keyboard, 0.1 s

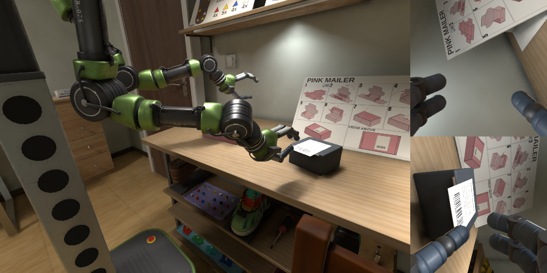R 239 246 531, 84 21 49, 18 -98 11, 18, tips 0 -18 146, 12 17 146, -12 17 146. L 207 128 911, 96 26 9, -27 94 21, 64, tips 0 41 145, 12 -40 147, -12 -40 147. Base. Camera 1147, -3 36 93, 100 9 0

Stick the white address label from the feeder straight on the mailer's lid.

R> d6 f14 w4 x1
